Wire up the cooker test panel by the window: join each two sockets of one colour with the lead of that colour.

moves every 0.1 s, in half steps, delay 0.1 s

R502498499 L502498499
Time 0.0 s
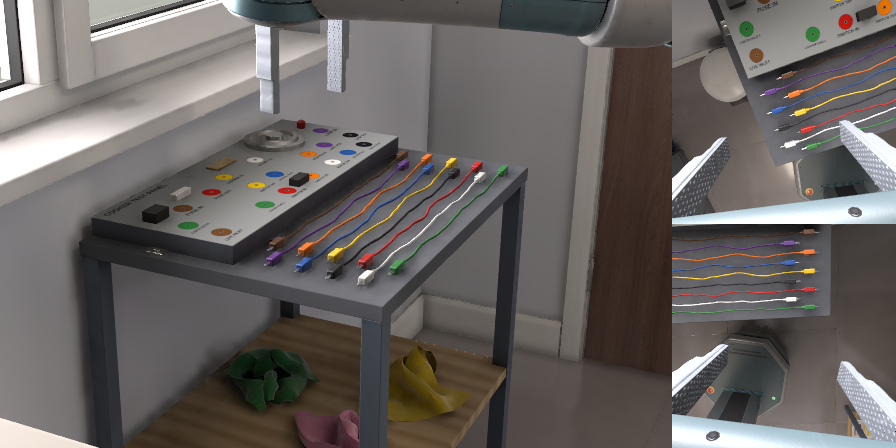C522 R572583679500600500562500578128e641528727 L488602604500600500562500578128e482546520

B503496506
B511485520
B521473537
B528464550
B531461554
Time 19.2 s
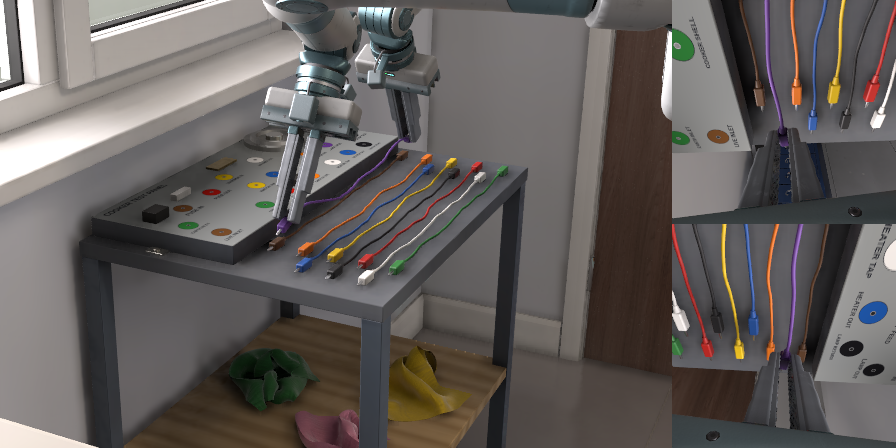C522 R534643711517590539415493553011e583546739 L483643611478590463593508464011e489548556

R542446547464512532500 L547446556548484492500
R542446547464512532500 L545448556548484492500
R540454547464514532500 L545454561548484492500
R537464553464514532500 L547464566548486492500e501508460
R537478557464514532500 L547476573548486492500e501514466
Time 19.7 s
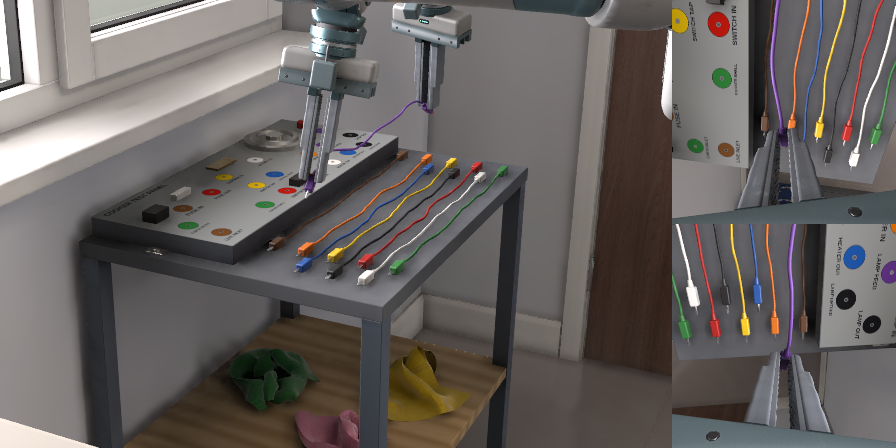C522 R543633722498599514423489562011e617544757 L492633623486599494597513478011e488546545

R536486561465512533500e661524535 L545486580548486492500
R535492564465512533500 L546492583548486492500
R535492564465512533500 L545492586548486492500
R534494562464512532500 L547494585548486492500
R532494561464512532500 L545494586549486494500
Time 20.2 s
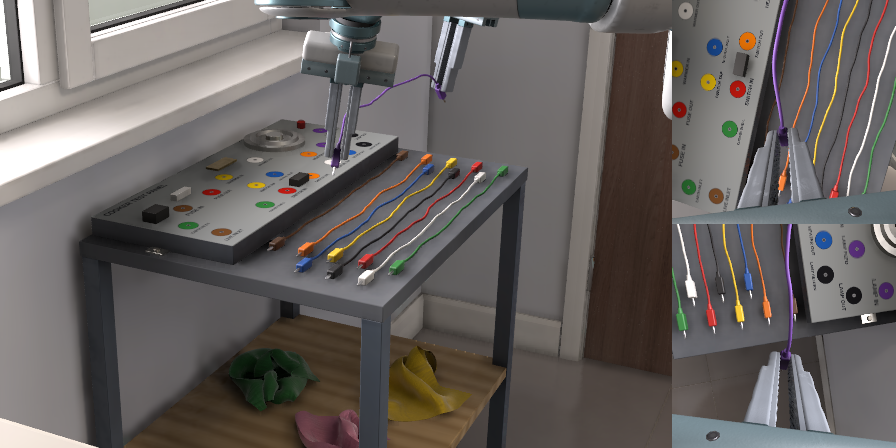C522 R550631734475596490431490572011e651549762 L501630640490596526599512493011e488552541

R524492557465512533500 L544492590549486494500
R512494551465514533500 L541494594549486494500
R476498529465514533500 L533496607544488493500
R439504507467514533500 L525500620538488493500
R402508488470512530500 L515504633534490494500e509568575
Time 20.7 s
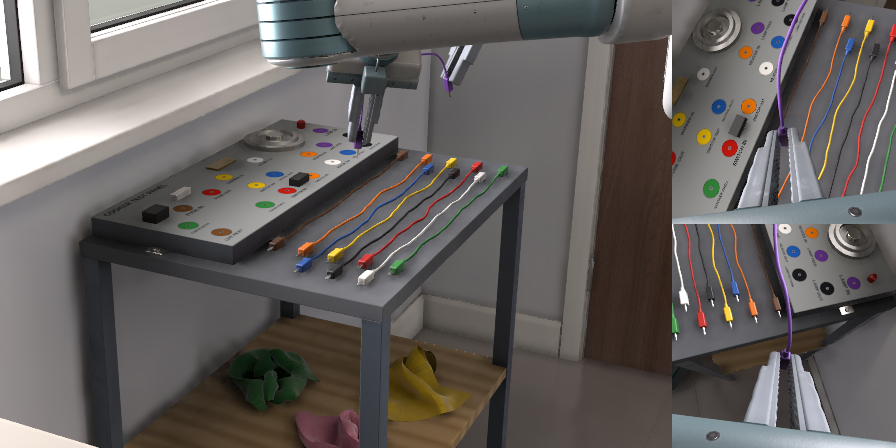C522 R551630744452582469440495579011e666555761 L510630660490583554600508506011e489566545

R381512480473510526500 L508506639532490495500e513564586
R370512480479508520500e398530506 L501508642528492496500
R365514484488506513500e380528502 L494508640527492497500
R362512487494504506500e367526496 L475512634521494499500
R360514488498502505500e364530488 L455516626516494498500
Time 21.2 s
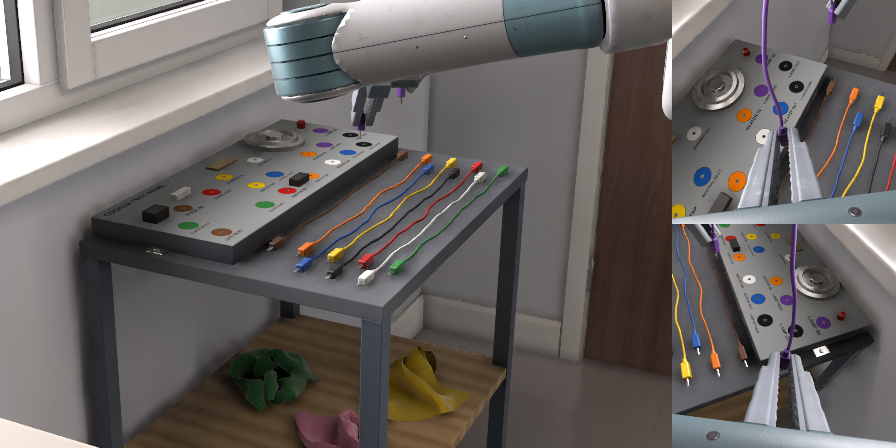C522 R526633742439568460445499583011e646561762 L510631690490571569599502513011e493578563

R360514488497502503500e364534480 L438520619513496500500
R366516487497502503500e370532474 L432522613
R392524489 L439528591507498502500
R421530492 L454534567
R458532494501502502500 L473534537
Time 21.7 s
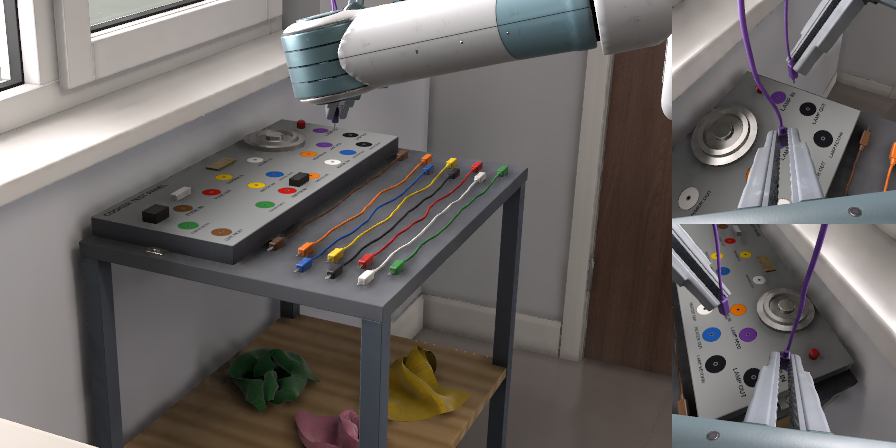C522 R499638740437566459445501584011e621567757 L498637713489566574599500515011e497581580

R482526496 L488530515
R496514499 L496518501
hold
R501500497
hold
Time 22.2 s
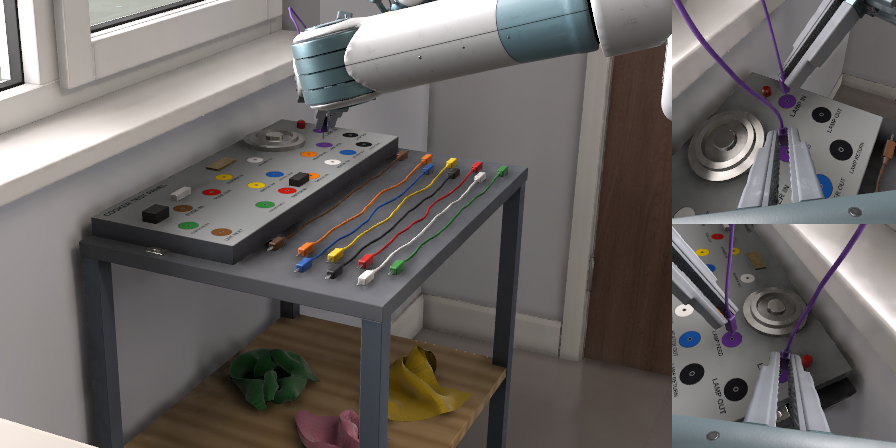C522 R496642740437566459446500584011e619570756 L496642717488565575599500516011e499584582

hold
hold
hold
R500496494
L501496496
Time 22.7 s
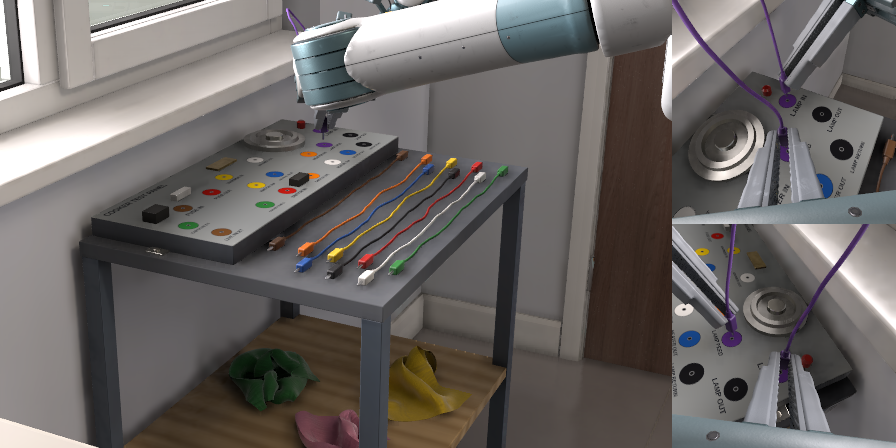C522 R496642740437566459446500584011e619570756 L496642717488566575599500516011e499584582

hold
hold
L501498497
hold
hold
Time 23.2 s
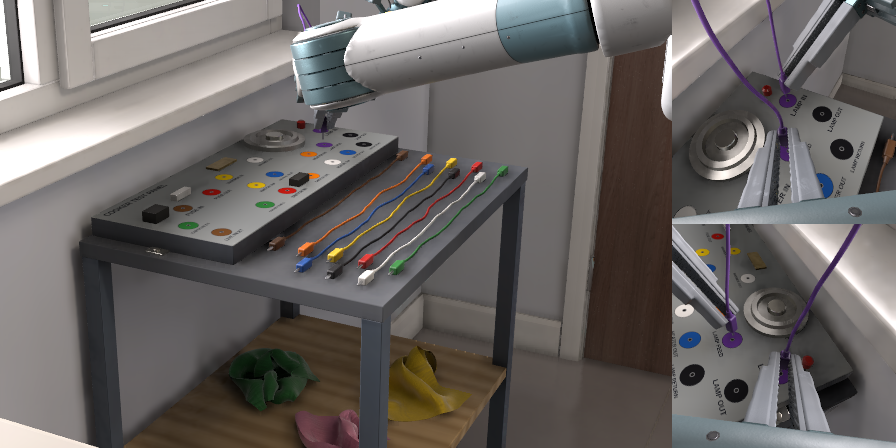C522 R495642740437566459446500584011e619570756 L496642717488566575599501516011e499584582

hold
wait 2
R503498497 L504500494
R504502499 L506504494
R504504499 L506506494
R501506497 L505506496
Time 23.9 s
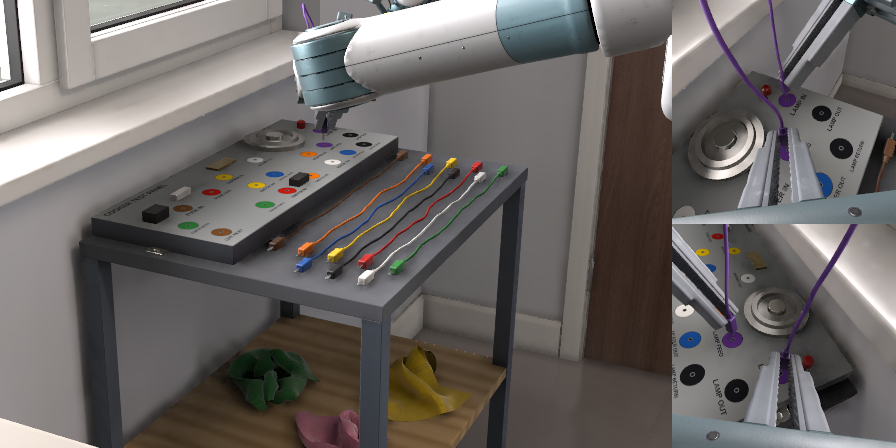C522 R496643740437566459446500584011e619571756 L496642716488566575599500516011e499585582

R501508497 L503508497
R501512497 L501512497
R501518497 L501520497
R501526497 L501526497
R501532497 L501534497
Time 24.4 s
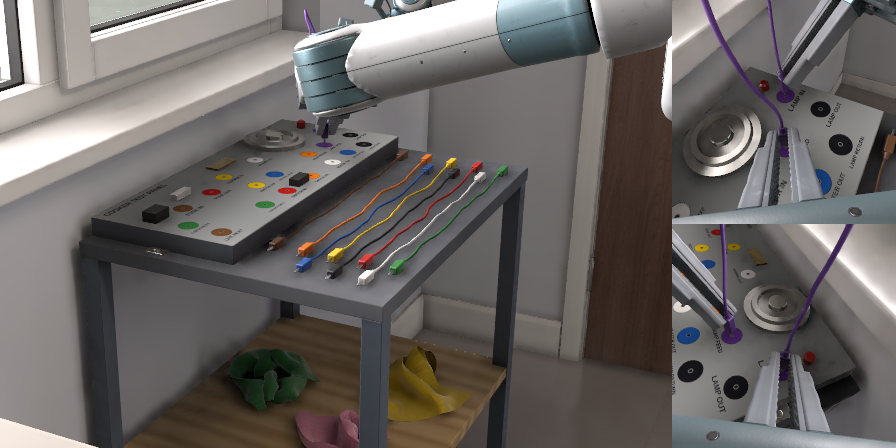C522 R496645740437566459446500584011e618573755 L497645716488565575599500515011e500587582

R501540497 L501540497
R501536497 L501536497
R501532497 L501530497
R501516497 L501510497
R501496497e490482501 L501498497495500498500
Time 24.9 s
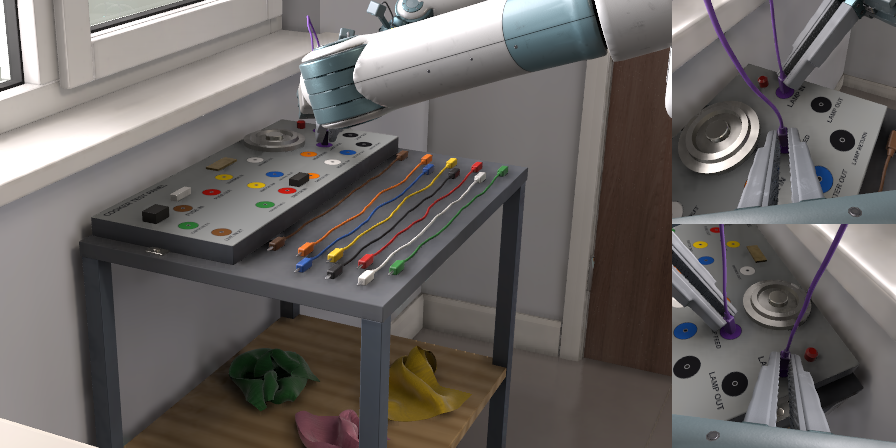C522 R496648740435564459446499584011e618576755 L497647716487563576599501516011e501590581

R501492497 L501494497
hold
hold
hold
hold
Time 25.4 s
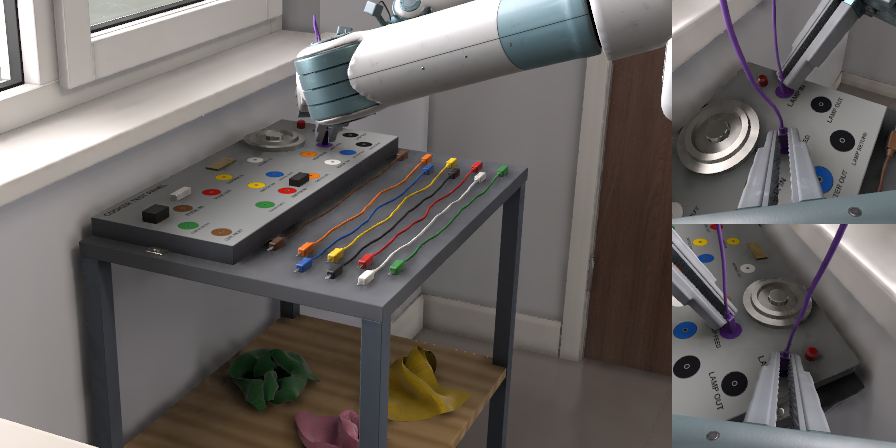C522 R496648740437566459446500584011e618574755 L496647716488565575599500515011e500588582

hold
hold
hold
hold
hold
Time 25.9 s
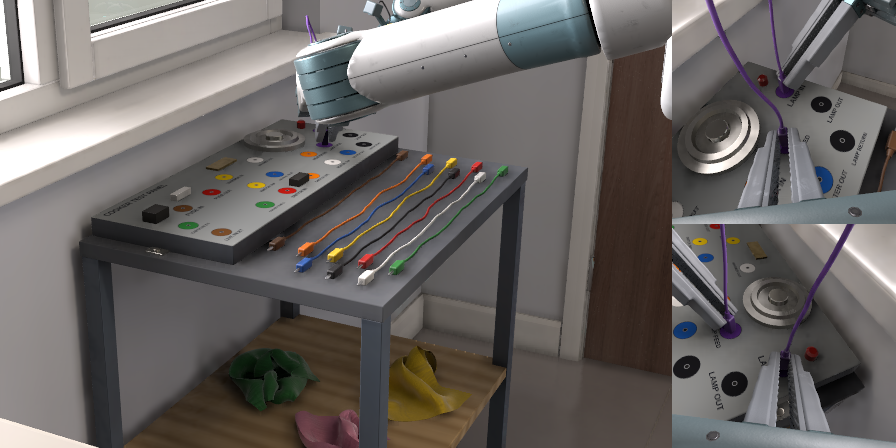C522 R496648740437566459446500584011e618573755 L496647716488566575599500516011e500588582

hold
hold
hold
hold
hold
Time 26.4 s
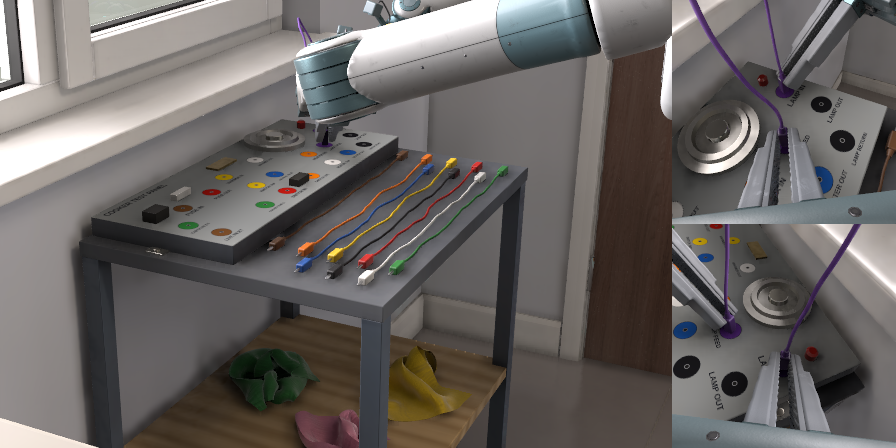C522 R496648740437566459446500584011e618573755 L496647716488566575599500516011e500588582

hold
hold
R503492497501500502510 L503494497500500500510
R503492497501500502505 L503494497500500500505
hold
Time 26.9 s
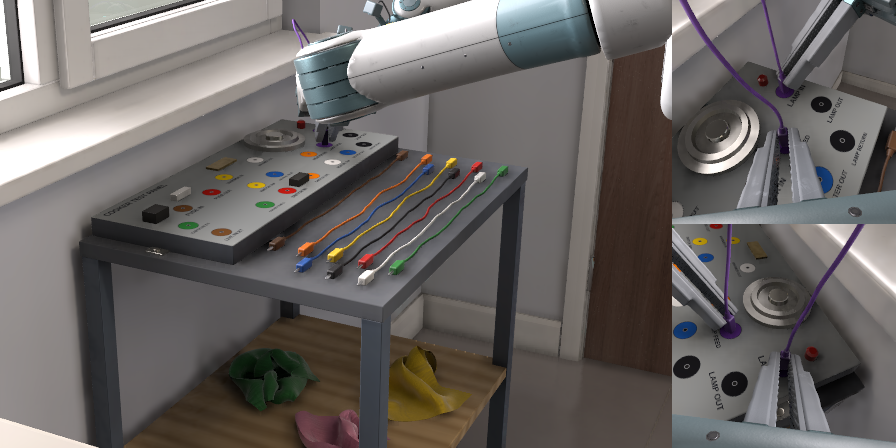C522 R495647740436566459446500584020e618573755 L496647716488566575599500516021e500587582

L501502496
R504498501 L500496494
R513484506 L502482482
R531466510503500497500 L512464466498500501500
R559450511508498493500 L526450446490504501500e475454471
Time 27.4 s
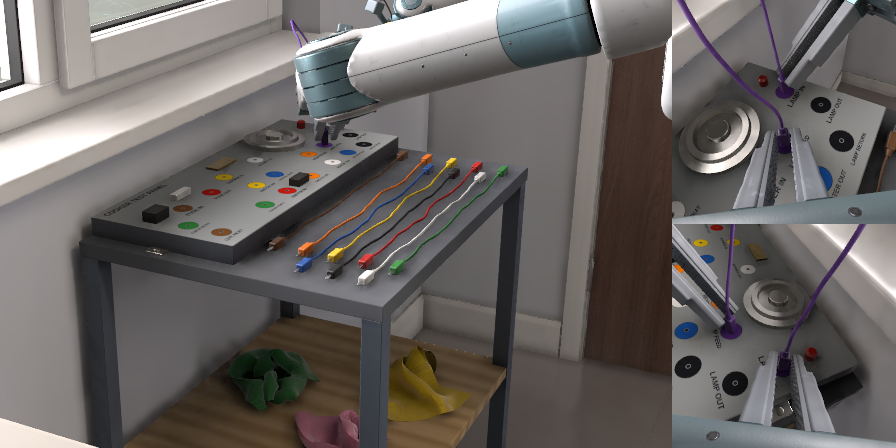C522 R497646740436566459446500584016e620572756 L497646715488566574599500516016e499587580

R585448506514494486500 L543446434480506503500e472430480
R607456496522492479500 L558450429468510505500
R621466487529490473503e560414519 L567462426460514508503
R625474482532488470500e554414515 L571470424454514508500
R626478479533488467500 L565476418451516506500
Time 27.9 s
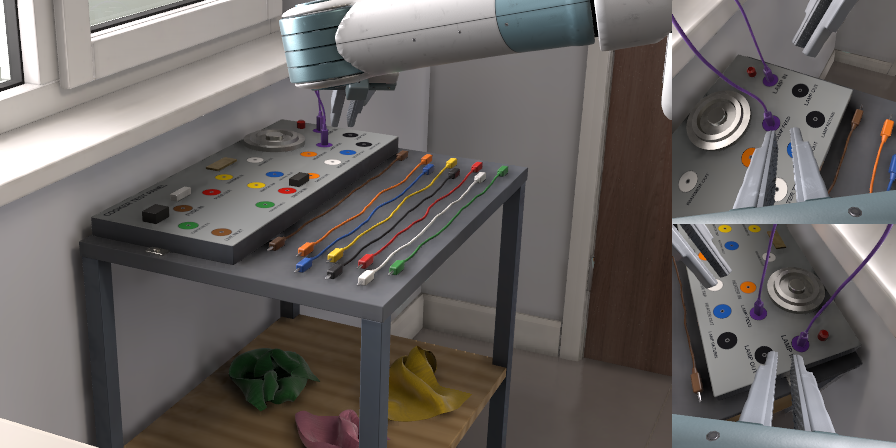C522 R515637741446578467442495581019e634556761 L506636702490577562599506510019e494571578

R622482479533488467500 L545476406451514506500
R604486476533488467500 L524480392453514506500
R572492470535488467500 L505482380454514508500
R541496466535488467500e437452488 L491484372453514506500
R519500464537488466500 L483486368453514506500
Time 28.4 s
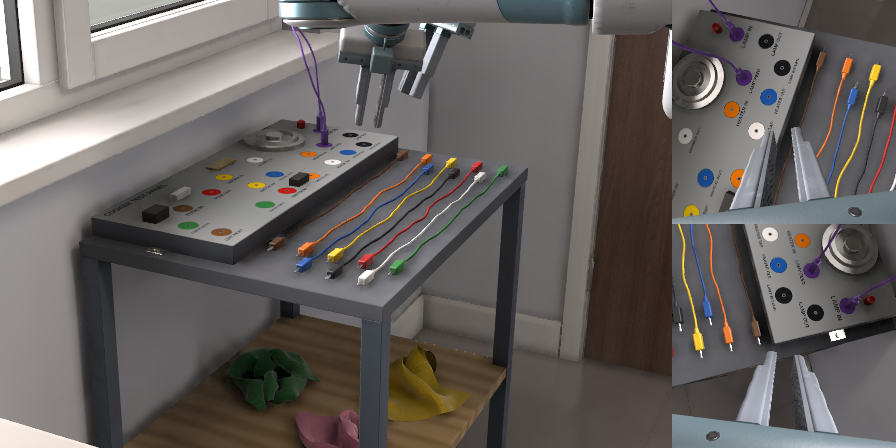C522 R536634736467593483434490575019e637544761 L513632682490593536599512497019e493556577

R508502463535488467500 L477488368453514506500e493442475
R505504460535488467500 L472494372453514506500
R503504461536488468500 L465502377453514506500
R503504461536486468500 L456510382451514506500
R504506463536486468500e373470447 L449516384452514508500
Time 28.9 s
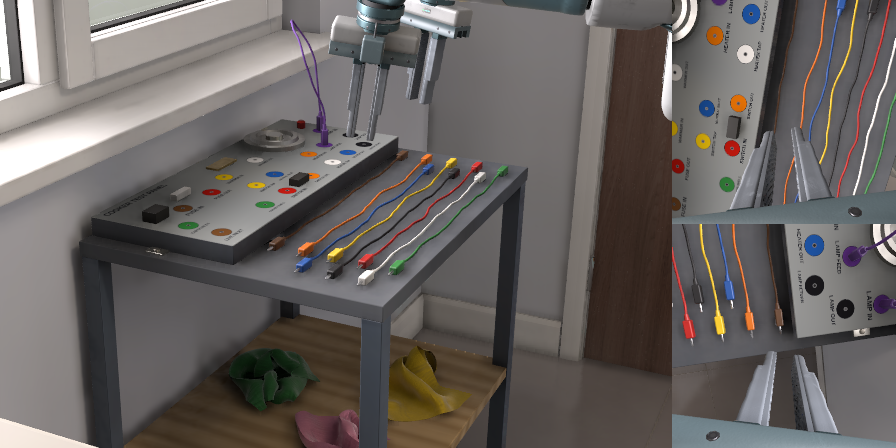C522 R538636729491599506425489566019e615536755 L507631656488599506598513483019e491546573

R504506463536488468500 L446520388452514508500
R504506463536488468500 L444522388452514508500
R504506463536488468500 L444522388451514506500e501496504
R506510464536488468500e386516430 L445524392452514508500e502500512
R505516466534488469500e393536430 L450526399452516508500e504506518
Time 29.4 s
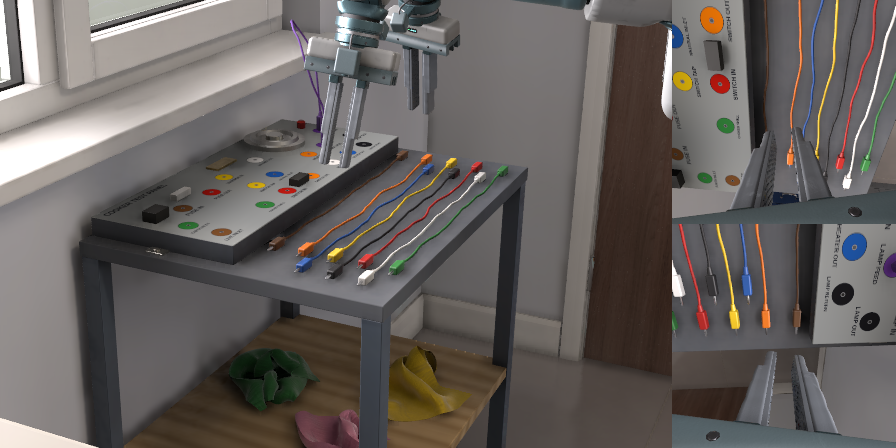C522 R539638721511595531418492556019e590533742 L496636634481595474594510469019e491545572

R507524472534488469500 L461532408452516508500e506520530
R508534476534488469500 L472540421454514508500e509526539
R508538480532490472500 L481540435458512506500e510534547
R507534483526492476500 L487534451466510506500
R504522488518494485500 L493522468474508505500
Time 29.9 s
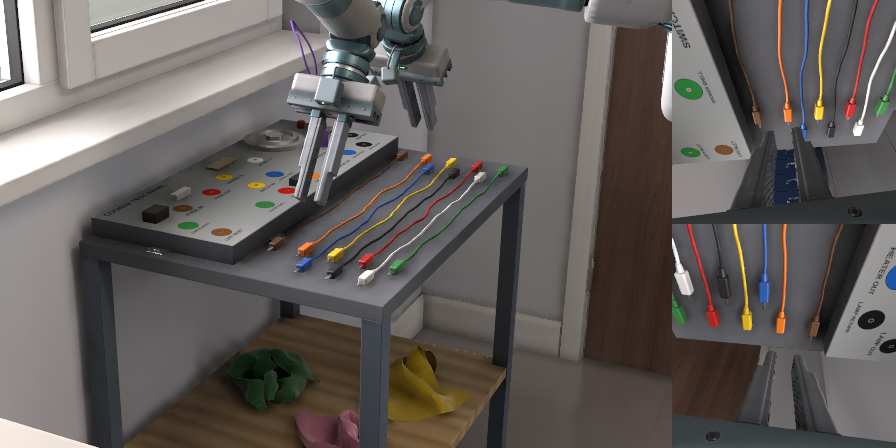C522 R540644716527580553412498548019e571541727 L488644616473581448590502457019e493549579

R506512494510496492500 L500514481
hold
hold
hold
hold
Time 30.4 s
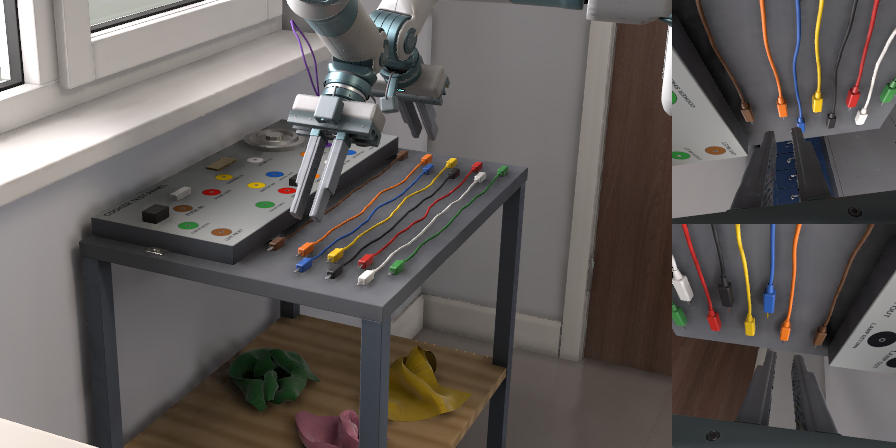C522 R540646715530575558411500546019e567543723 L488646613470576442589500455019e494551581

hold
hold
R502500499
L503500501
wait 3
R502514499 L503514497
R503530497 L503530497
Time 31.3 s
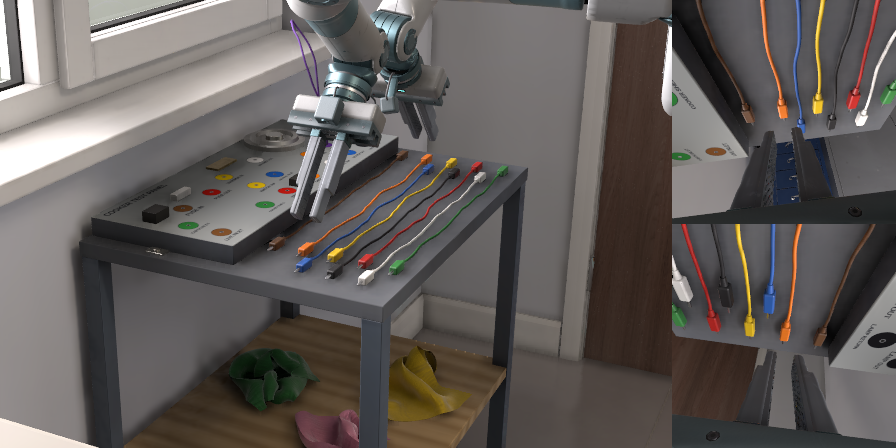C522 R540647715530576558411500546019e567543724 L488647614470576442589500455019e494551582

R505548496e495552498 L505548496
R503554497e501566502 L504554499e505530507
R503544497e504560505 L504544499e505536507
R504528499 L502528499e504524505
R504512499 L502514499
